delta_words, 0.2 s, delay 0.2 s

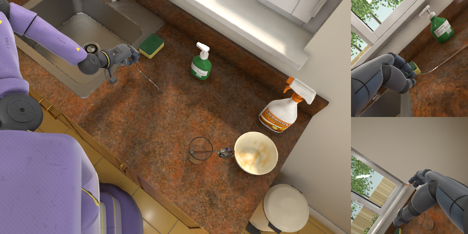R 106 591 -37, -20 -12 97, 98 3 20, 83, tips 17 -11 104, 26 92 107, 7 92 107. L -115 869 607, 30 91 30, -64 42 -65, 0, tips 17 -33 104, 26 -47 106, 7 -47 106. Camera 1836, 6 92 39, 100 -6 0

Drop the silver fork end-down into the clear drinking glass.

R right 0 tipaway 0 L right 10 up 44 near 3 tipaway 3 cw 2 tipleft 1t501489495i500509496m500504498
